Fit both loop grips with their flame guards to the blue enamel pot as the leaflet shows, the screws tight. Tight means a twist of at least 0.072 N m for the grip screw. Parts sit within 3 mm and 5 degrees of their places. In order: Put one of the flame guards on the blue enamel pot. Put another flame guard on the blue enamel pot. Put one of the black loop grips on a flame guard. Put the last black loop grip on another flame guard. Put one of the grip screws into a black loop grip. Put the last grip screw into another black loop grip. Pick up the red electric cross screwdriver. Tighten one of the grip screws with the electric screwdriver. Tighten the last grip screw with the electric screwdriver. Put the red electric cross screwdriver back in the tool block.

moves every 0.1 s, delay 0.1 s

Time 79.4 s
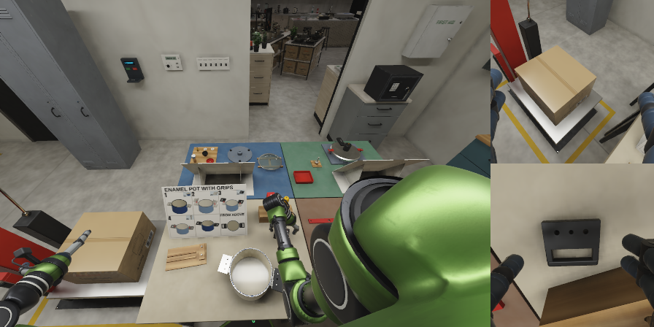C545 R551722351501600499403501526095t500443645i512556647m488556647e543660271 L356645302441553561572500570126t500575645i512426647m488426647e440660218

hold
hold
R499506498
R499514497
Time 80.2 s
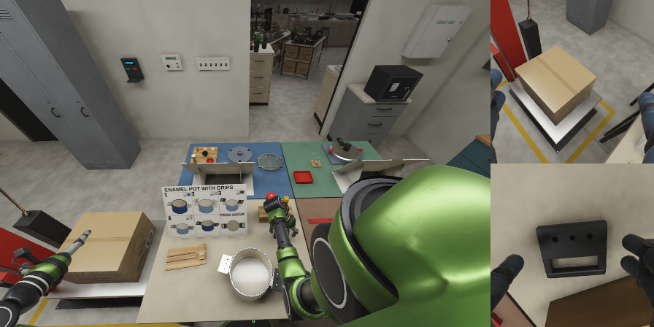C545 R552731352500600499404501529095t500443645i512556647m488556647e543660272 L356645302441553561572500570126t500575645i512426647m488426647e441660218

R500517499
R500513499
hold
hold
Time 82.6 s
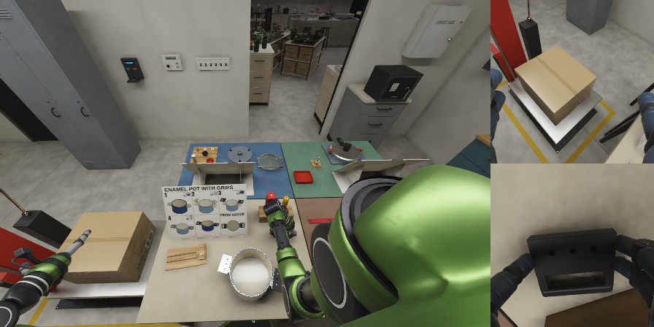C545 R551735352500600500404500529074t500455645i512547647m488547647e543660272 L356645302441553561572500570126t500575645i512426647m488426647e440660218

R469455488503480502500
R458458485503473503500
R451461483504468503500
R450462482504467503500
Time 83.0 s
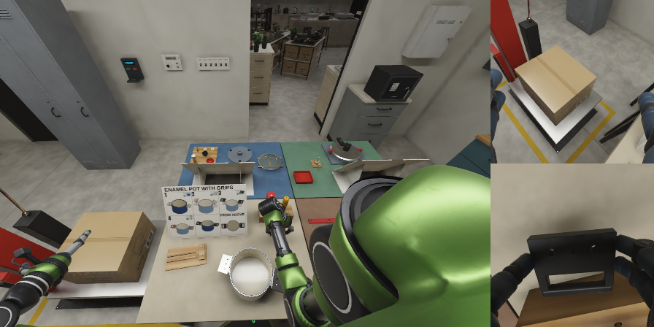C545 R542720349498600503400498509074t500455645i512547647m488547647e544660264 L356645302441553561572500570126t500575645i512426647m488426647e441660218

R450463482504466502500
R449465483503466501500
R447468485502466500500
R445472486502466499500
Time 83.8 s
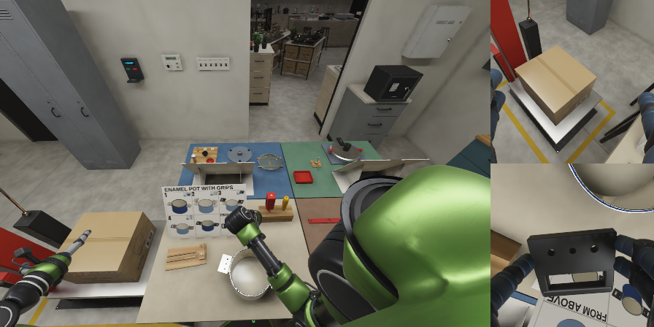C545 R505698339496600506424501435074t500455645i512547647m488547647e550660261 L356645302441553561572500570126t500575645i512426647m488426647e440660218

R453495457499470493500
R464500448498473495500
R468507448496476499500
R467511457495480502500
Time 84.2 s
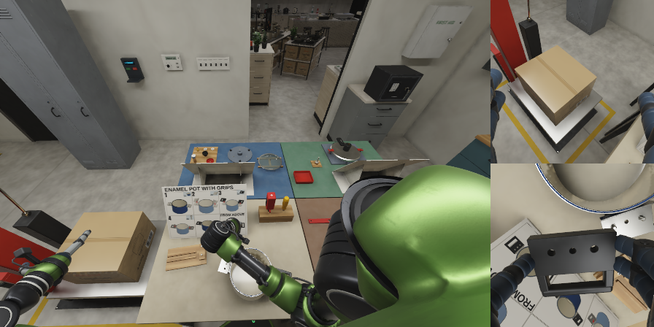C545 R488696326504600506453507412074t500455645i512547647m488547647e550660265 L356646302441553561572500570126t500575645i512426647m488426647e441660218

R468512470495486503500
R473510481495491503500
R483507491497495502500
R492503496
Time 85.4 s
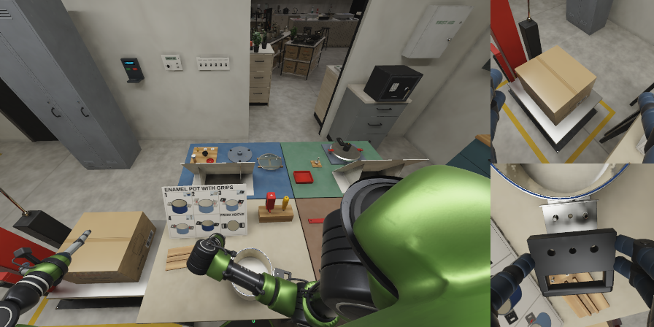C545 R474700313500600500473500404074t500455645i512547647m488547647e549660266 L356646302441553561572500570126t500575645i512426647m488426647e441660218

R514522497500500502500
R509520497
R505515498
R501509499500500501500
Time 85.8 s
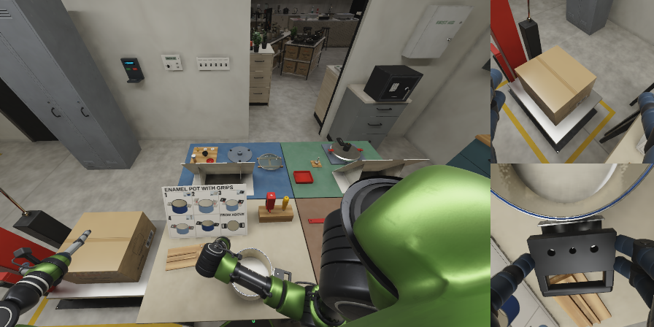C545 R478708313498600499473499404074t500455645i512547647m488547647e554660264 L356645302441553561572500570126t500575645i512426647m488426647e440660218

hold
hold
hold
hold
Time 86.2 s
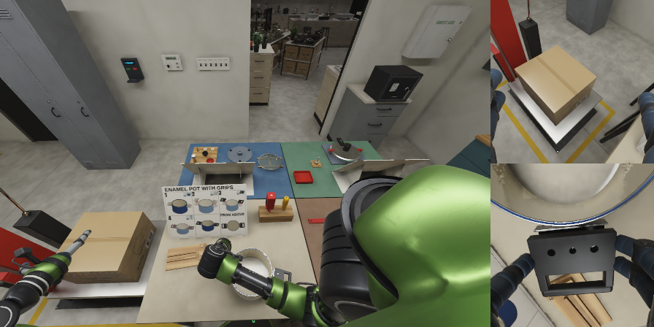C545 R479710312497600499473498404074t500455645i512547647m488547647e555660264 L356646302441553561572500570126t500575645i512426647m488426647e441660218

hold
R502499499
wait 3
R501501500
R501504500
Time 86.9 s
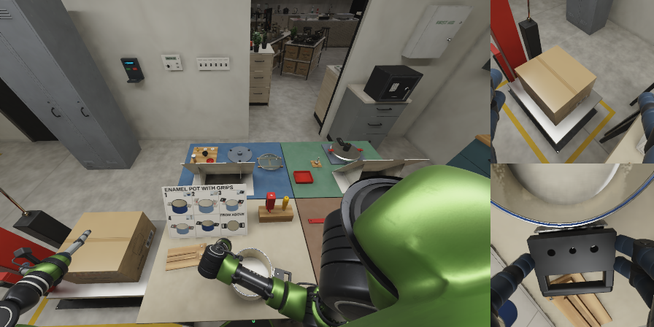C545 R479710312497600499473498404074t500455645i512547647m488547647e556660264 L356646302441553561572500570126t500575645i512426647m488426647e441660218

R501506500
R501506499
hold
R501502499
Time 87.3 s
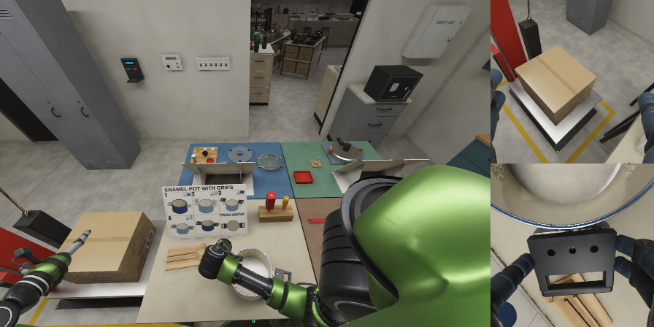C545 R479712313497600499473498404074t500455645i512547647m488547647e555660264 L356645302441553561572500570126t500575645i512426647m488426647e441660218

hold
hold
hold
R501502499
R501505499
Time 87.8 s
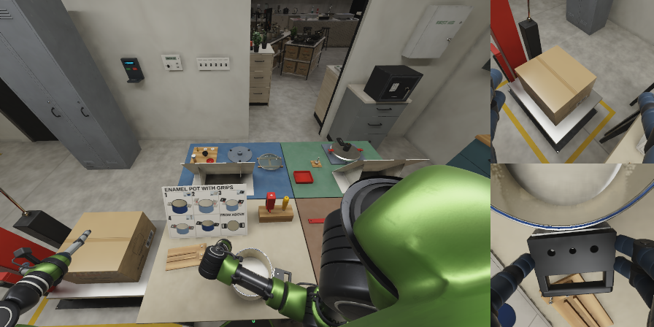C545 R479712312497600499473498404074t500455645i512547647m488547647e556660264 L356645302441553561572500570126t500575645i512426647m488426647e441660218

R501505499
hold
hold
hold
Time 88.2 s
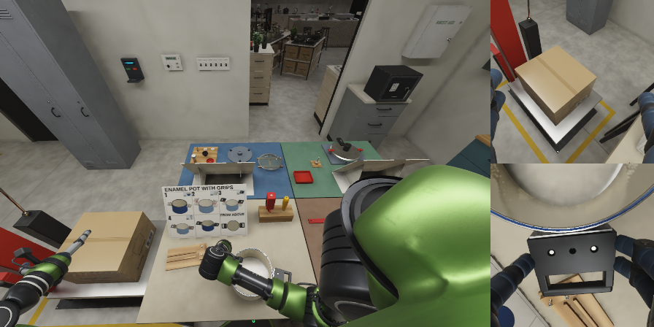C545 R479714312497600499473498404074t500455645i512547647m488547647e556660264 L356646302441553561572500570126t500575645i512426647m488426647e441660218

R501500500t500509499i500492500m500492500
Rt500501500i500500501m500500501
Rt500499500i500502500m500502500
Rt500498500i500503500m500502500
Rt500496500i500503500m500503500
Rt500490500i500507500m500507500
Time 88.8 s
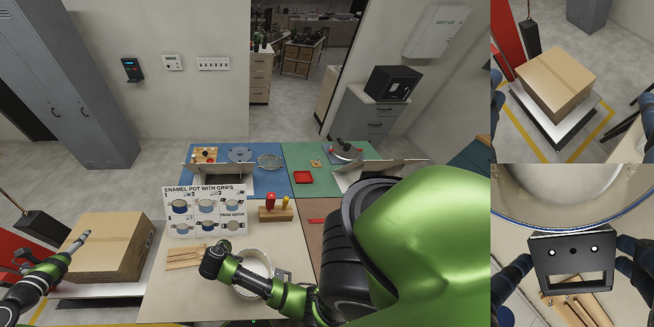C545 R479714313497600499473498404079t500453645i512549647m488549647e555660264 L356645302441553561572500570126t500575645i512426647m488426647e441660218

Rt500490500m500507500
Rm500504499
Rt500498500
hold
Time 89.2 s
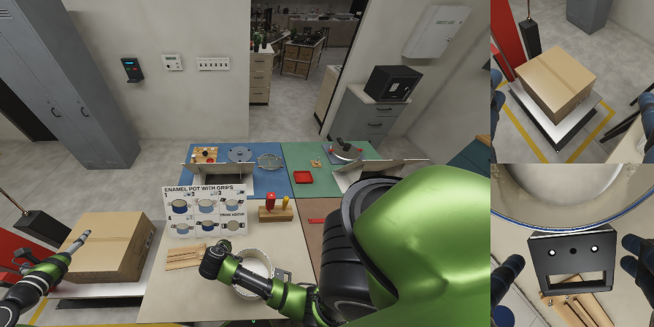C545 R479714313497600499473498404095t500443645i512556647m488556647e555660264 L356645302441553561572500570126t500575645i512426647m488426647e441660218

R501496499
R501489499
R501481499
R501473499
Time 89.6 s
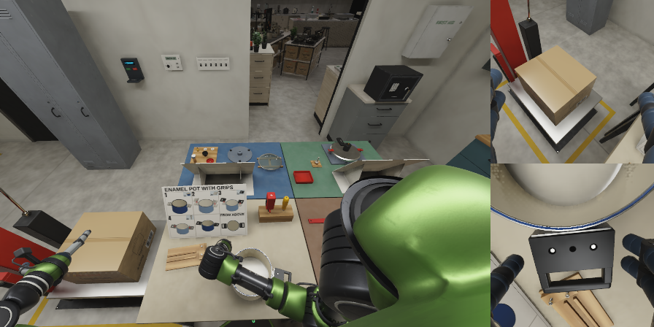C545 R479712312497600499473498404095t500443645i512556647m488556646e555660264 L356645302441553561572500570126t500575645i512426647m488426647e441660218

R501472499
R501474500
R501482500
hold
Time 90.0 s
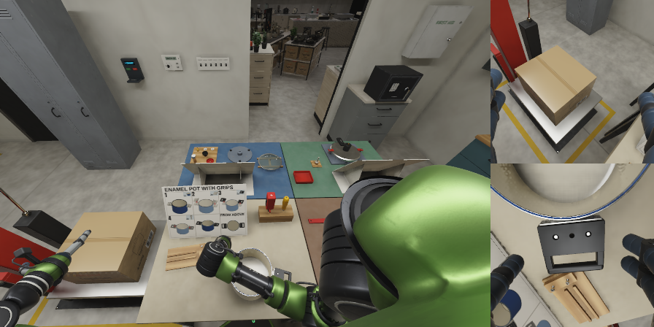C545 R479703312497600499473498404095t500443645i512556647m488556646e555660264 L356645302441553561572500570126t500575645i512426647m488426647e441660218

hold
R501499499
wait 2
R496501506501500499500t500509500i500492500m500490500
R489502513503500499500t500513500i500489500m500487500
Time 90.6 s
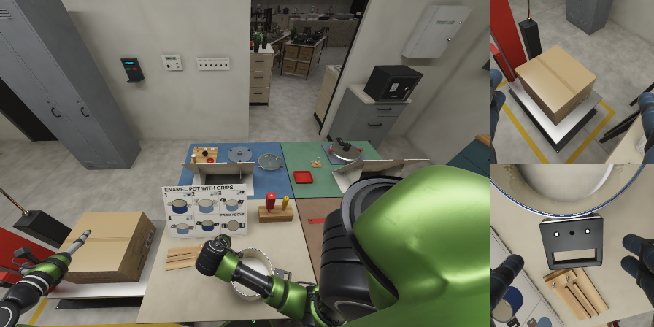C545 R479702312497600499473498404095t500443645i512556647m488556646e554660264 L356645302441553561572500570126t500575645i512426647m488426647e441660218

R479503522506500498500t500512500i500489500m500487500
R472504528507500498500t500512500i500489500m500487500
R463505532508500496500t500512500i500488500m500488500
R457506533508500496500t500512500i500488500m500488500
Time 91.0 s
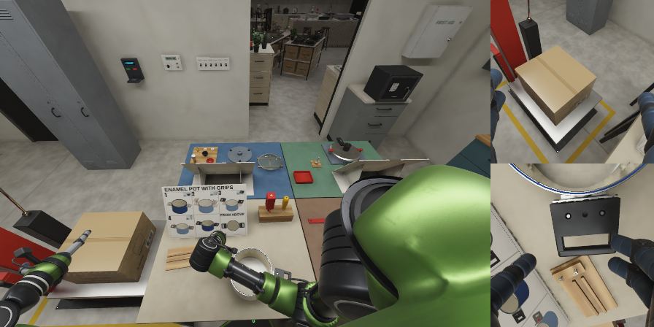C545 R473703319499600504473504404068t500457645i512544647m488541646e547660267 L356645302441553561572500570126t500575645i512426647m488426647e440660218

R452509530506501496500t500512500i500488500m500488500
R451514526504503497500t500512500i500488500m500488500
R453522522501505498500t500512500i500488500m500489500
R457530518498507500500t500512500i500487500m500489500
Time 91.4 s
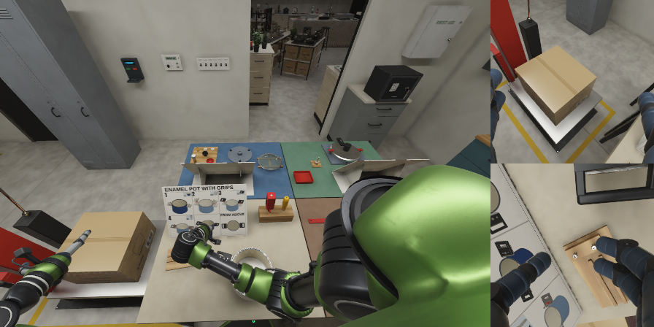C545 R457706330505599511472512405038t500472645i512529647m488526646e529659274 L356646302441553561572500570126t500575645i512426647m488426647e441660218

R465535515495508503500t500502500i500498500m500499500
R474536514492508505500t500507498i500494498m500495499
R483530513492506506500t500501500i500497500m500499500
R490522511493504506500t500507498i500494499m500495499
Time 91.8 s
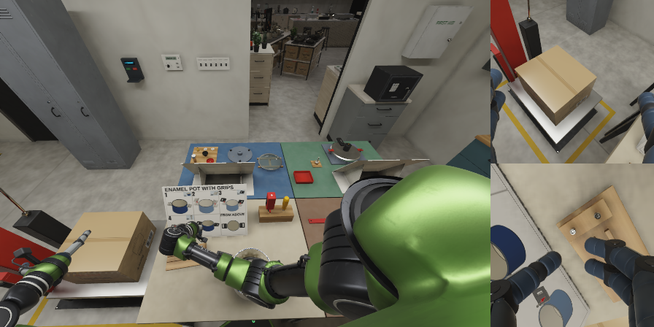C545 R444718336505600506463507407021t500481645i512520647m488519646e514655282 L357646302441553561572500570126t500575645i512426647m488426647e441660218

R496512507t500501501i500498501m500498501
R499505503t500502499i500498499m500498499
Rt500508497i500493498m500494498
Rt500501500i500498500m500499500
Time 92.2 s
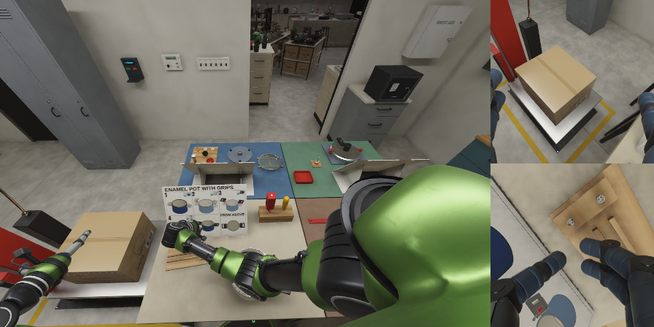C545 R441724339500600500460500408013t500486645i512516646m488515646e510653285 L357645301441553561572500570126t500575645i512426647m488426647e441660218

Rt500503499i500496499m500497499
R502500499t500495502i500503501m500502501
R507504497i500502501m500502501
R513510494t500496502
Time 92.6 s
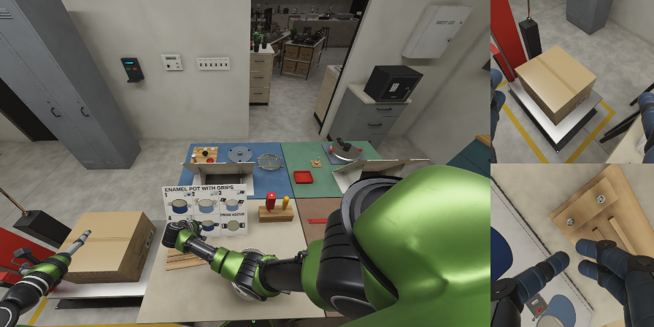C545 R441724339500600500460500408008t500487644i512513646m488513645e510653285 L357646301441553561572500570126t500575645i512426647m488426647e441660218

R515516493m500501501
R513519494500499500500
R509518496
R504514498
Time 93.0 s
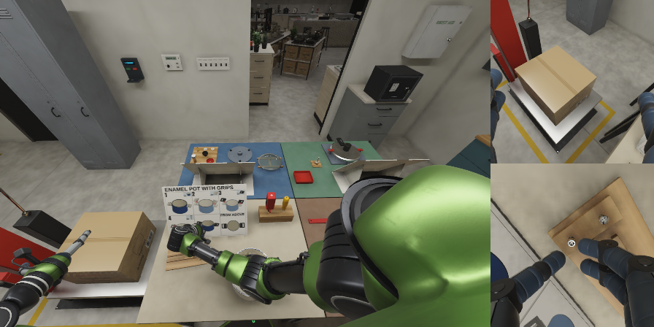C545 R445729337500600500460500408012t500485646i512514647m488515647e513654283 L356645301441553561572500570126t500575645i512426647m488426647e441660218

R502508500
hold
R501500500
hold
hold
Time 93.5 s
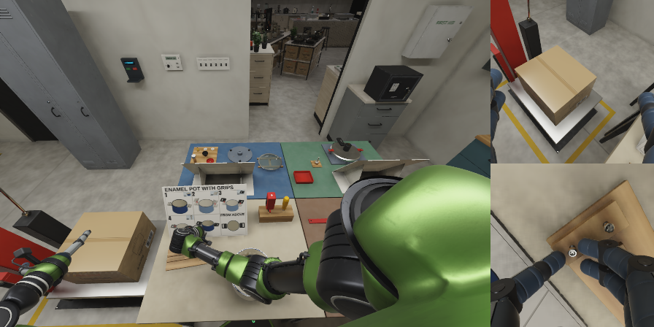C545 R445732337500600500461500408012t500485646i512514647m488515647e513654283 L357646301441553561572500570126t500575645i512426647m488426647e441660218

Rt500505500i500495500m500495500
hold
Rt500505500i500495500m500495500
Rt500505500i500495500m500495500
Rt500501500i500499500m500495500
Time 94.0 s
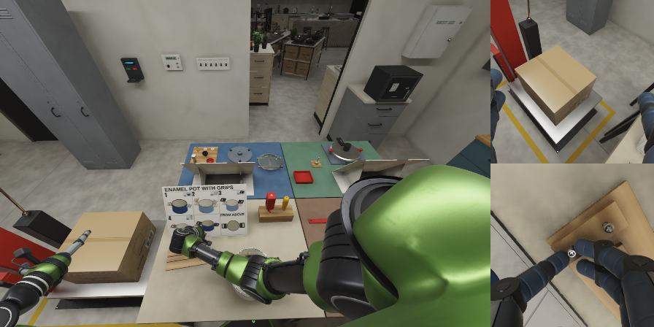C545 R445732337500600500461500408004t500489646i512510647m488510647e513654283 L356646301441553561572500570126t500575645i512426647m488426647e441660218

Rt500501499i500498499m500499499
Rt500503498i500497498m500500499
Rt500503499
Ri500496499
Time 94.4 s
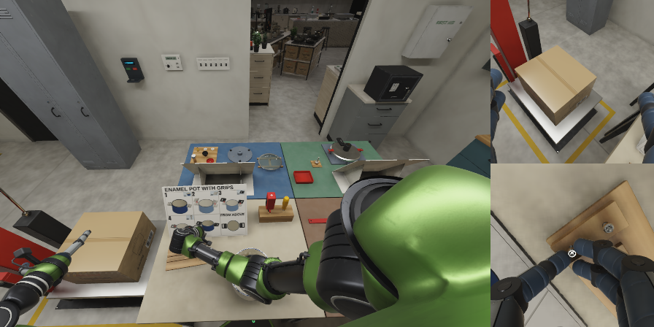C545 R445732337500600500461500408001t500490645i512510647m488507646e513654283 L356646302441553561572500570126t500575645i512426647m488426647e441660218

Rm500499500
hold
hold
R501496500
R501492500
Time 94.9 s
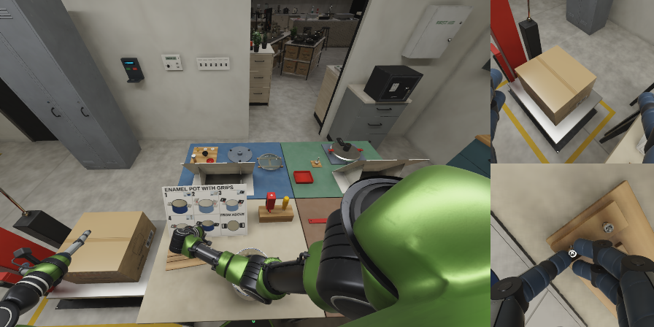C545 R445732337500600500461500408001t500490646i512510647m488507646e513654283 L356645301441553561572500570126t500575645i512426647m488426647e441660218

R501489500
R501488499
R502484499
R503479498501500500500
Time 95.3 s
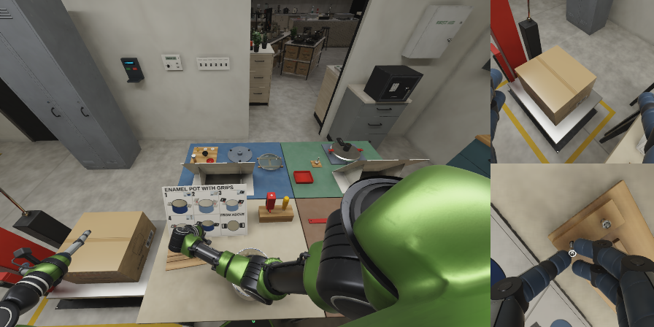C545 R445729337500600500461500408001t500490646i512510647m488506646e514655283 L356646301441553561572500570126t500575645i512426647m488426647e441660218

R513474493505498500500
R524470486508496500500
R529462482510493500500
R529454480508491501500
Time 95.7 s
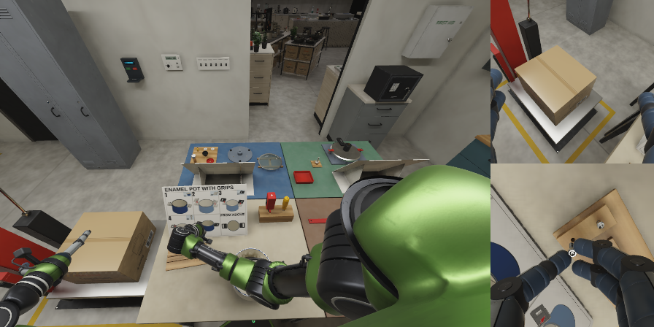C545 R449721335500600504462504407001t500490646i512510647m488506646e520657279 L357646301441553561572500570126t500575645i512426647m488426647e441660218

R528451475505492502500
R531456470502495503500
R537467466499498502500
R543478465497500501500
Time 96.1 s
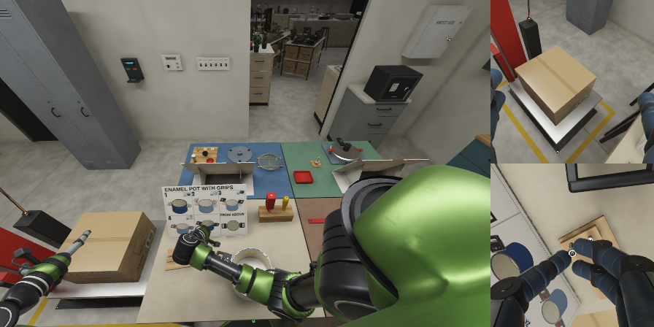C545 R458706327497599512471510405001t500490646i512510647m488506646e534660272 L356645302441553561572500570126t500575645i512426647m488426647e441660218

R546489467494500499500
R544498471492499497500
R537503478492498496500
R527504484493498496500
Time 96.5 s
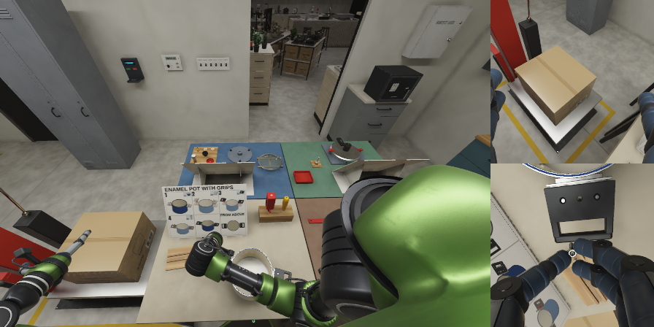C545 R472700316496600507471505404001t500490646i512510647m488506646e549660267 L356645302441553561572500570126t500575645i512426647m488426647e441660218

R516503491
hold
R503501499499500499500
hold
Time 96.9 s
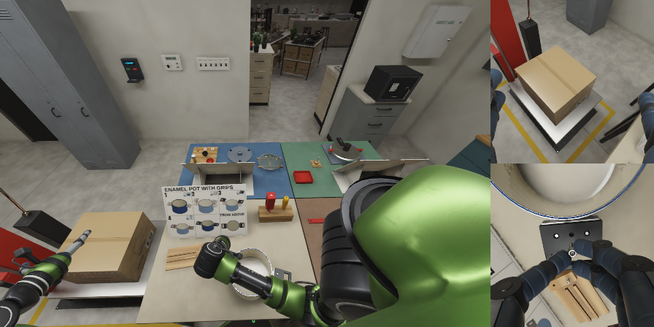C545 R479702312500600500473500404001t500490646i512510647m488506646e554660265 L356646302441553561572500570126t500575645i512426647m488426647e440660218

hold
R501506500498500498500
R501512500496500496500
R501515500
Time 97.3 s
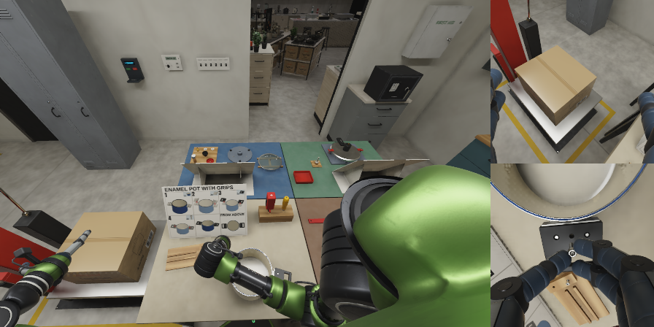C545 R479702312501600499473500404001t500490646i512510647m488506646e554660265 L356645302441553561572500570126t500575645i512426647m488426647e441660218

R500512500498500498500
R500507500
hold
hold
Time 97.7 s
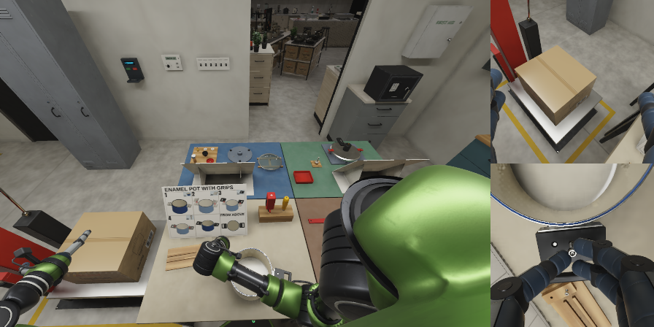C545 R479707312504600496473497404001t500490646i512510647m488506646e552660265 L356646302441553561572500570126t500575645i512426647m488426647e441660218

hold
R501501499
R501503499
R501504499
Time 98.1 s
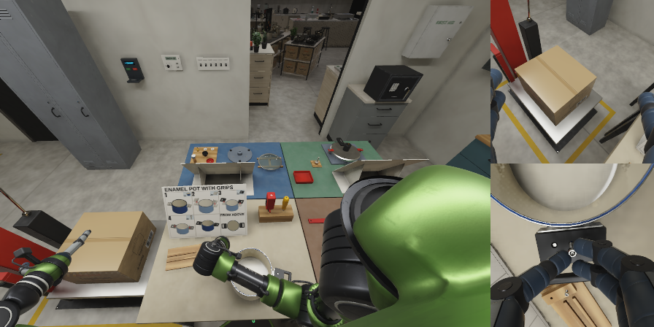C545 R479707312504600496473497404001t500490646i512510647m488506646e552660265 L356645302441553561572500570126t500575645i512426647m488426647e441660218

R501504499
R501503499
hold
hold
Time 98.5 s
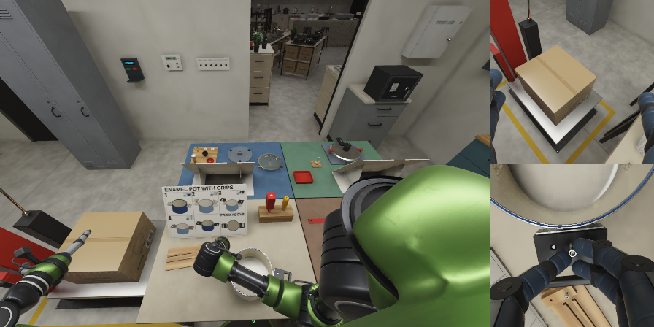C545 R479708312504600496473497404001t500490646i512510647m488506646e552660265 L356646302441553561572500570126t500575645i512426647m488426647e441660218

hold
R501502500
R501504500
R501505499
R501505499
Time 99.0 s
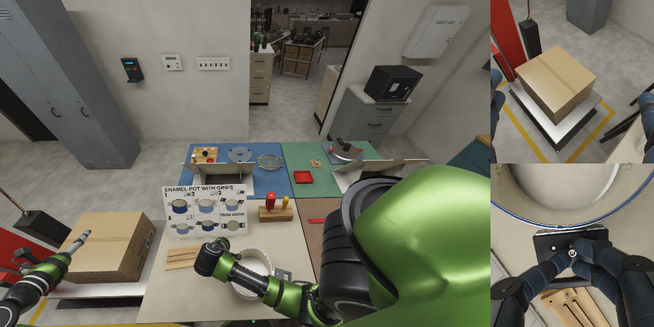C545 R479710312504600496473497404001t500490646i512510647m488506646e552660265 L356645302441553561572500570126t500575645i512426647m488426647e441660218

hold
hold
hold
R501500499t500502500i500497499
Rt500501500i500499500
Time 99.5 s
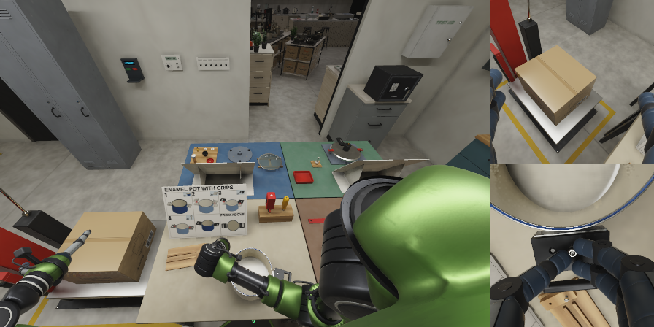C545 R479711312504600496473497404001t500490646i512510647m488506646e552660265 L356645302441553561572500570126t500575645i512426647m488426647e441660218

Rt500499500i500501500m500501500
Rt500498500i500502500m500503500
Rt500496500i500503500m500504500
Rt500495500i500504500m500505500
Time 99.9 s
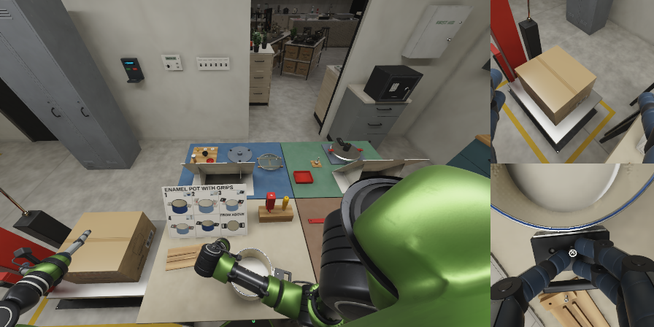C545 R479711312504600496473497404002t500490646i512511648m488507646e552660265 L356645302441553561572500570126t500575645i512426647m488426647e441660218

Rt500493499i500505499m500507500
Rt500493499i500503499
Rt500496500m500504501
Rt500500501
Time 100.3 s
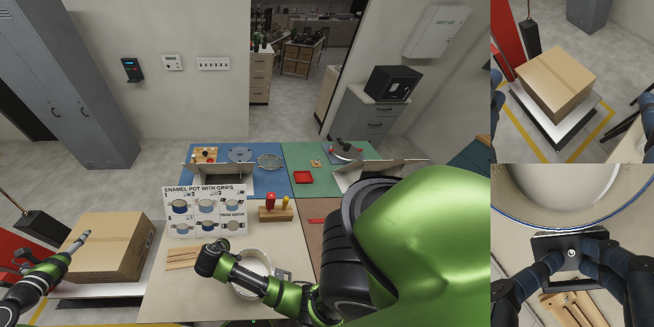C545 R479711312504600496473497404015t500483645i512516647m488514646e552660265 L356646302441553561572500570126t500575645i512426647m488426647e441660218

R501498500
R501494500t500502500
R501488500
R501482499
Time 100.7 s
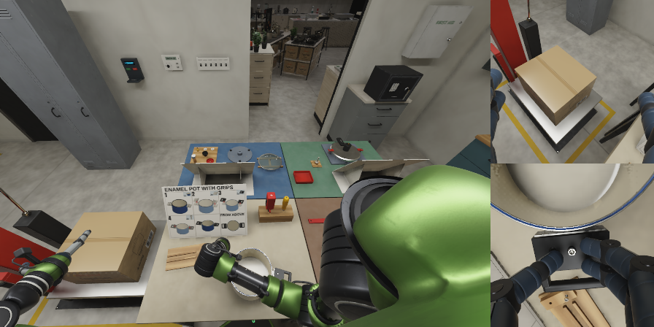C545 R479710312504600496473497404016t500483646i512516647m488516647e552660265 L356645302441553561572500570126t500575645i512426647m488426647e441660218

R501478499
R501478499
R501482499
R501489499
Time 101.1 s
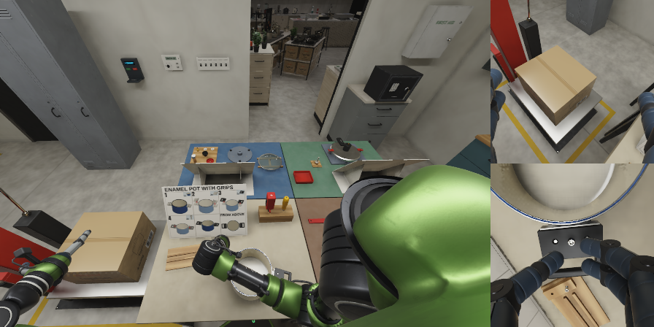C545 R479703312504600496473497404016t500483646i512516647m488516647e552660265 L356645302441553561572500570126t500575645i512426647m488426647e441660218

hold
hold
hold
R496500501498504503500t500501500i500499500m500499500
R491500503497507507500t500502499i500498499m500498499
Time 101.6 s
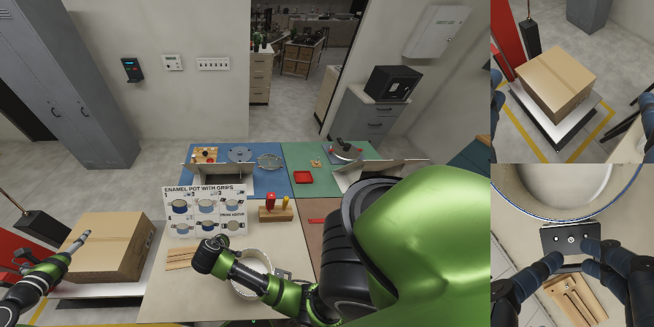C545 R479701312504600496473497404016t500483646i512516647m488516647e551660265 L356645302441553561572500570126t500575645i512426647m488426647e441660218

R483501506494513512500t500501500i500499500m500499500
R478501507493517516500i500499500
R473501509492521519500
R471501510492523520500
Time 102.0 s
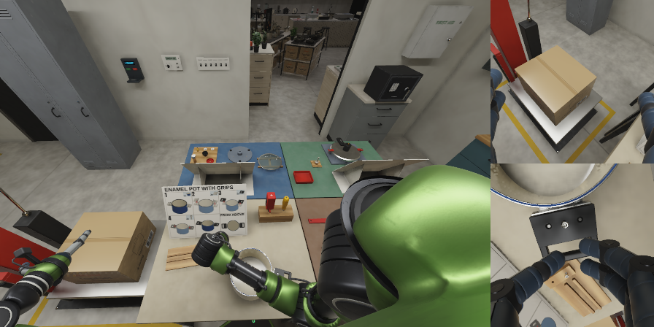C545 R474701314492599491462488408013t500484645i512515646m488515647e549660266 L356645302441553561572500570126t500575645i512426647m488426647e441660218

R470501511492525520500
R471502511494527519500
R472503510495529517500
R474506508497530514500
